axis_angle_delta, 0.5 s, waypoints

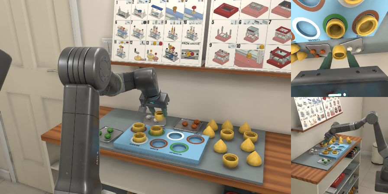R 702 -95 922, 52 -11 -85, 21 98 0, 44. Base. Camera -307 -278 1385, 91 22 -35, 22 -98 -4

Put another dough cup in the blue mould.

position: -6.5 -7.3 -1.3; rotation: 0.75 0.65 -0.14 0.1; gripper: 4.3
base: 0.0 0.0 0.0
